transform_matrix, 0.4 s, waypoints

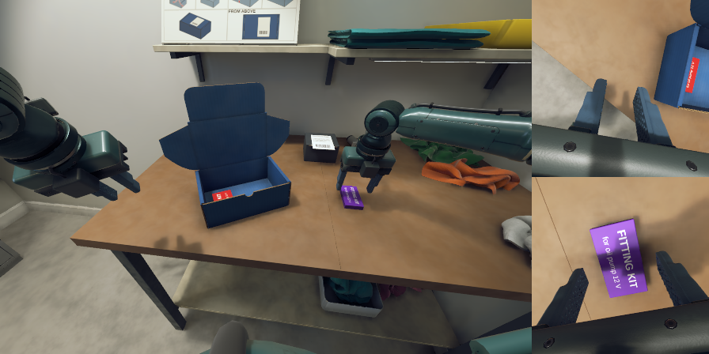R 498 -326 47, 13 -4 -99, -29 -96 0, 74. L 427 211 161, 45 -6 -89, 21 -96 17, 30. Base. Head -9 36. Camera 116 -13 392, 80 -12 -59, -15 -99 0
right matrix: 0.948 -0.289 0.132 0.498 -0.286 -0.957 -0.042 -0.326 0.139 0.002 -0.990 0.047; gripper: 0.074
left matrix: 0.869 0.212 0.447 0.427 0.266 -0.962 -0.062 0.211 0.417 0.173 -0.892 0.161; gripper: 0.030
base: 0.000 0.000 0.000
head: -0.150 0.633

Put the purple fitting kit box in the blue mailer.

right matrix: 0.951 -0.276 0.135 0.497 -0.273 -0.961 -0.041 -0.326 0.141 0.002 -0.990 0.018; gripper: 0.068
left matrix: 0.871 0.214 0.443 0.427 0.266 -0.962 -0.058 0.211 0.413 0.168 -0.895 0.161
